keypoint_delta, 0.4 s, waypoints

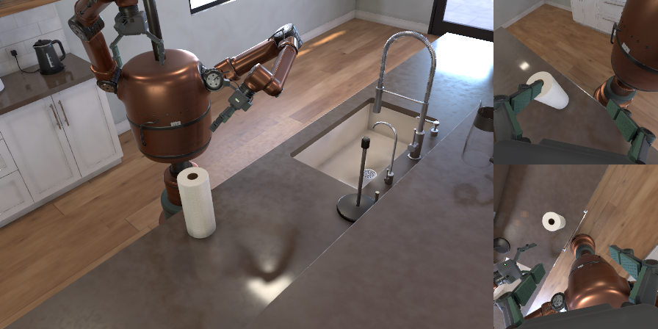R -414 627 1439, 0 100 0, -100 0 0, 138. L -177 926 1489, -67 73 -9, 22 32 92, 138. Camera 1333, -4 60 80, 100 6 0

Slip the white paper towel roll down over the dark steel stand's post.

R500500500 L499605461408445453552481443
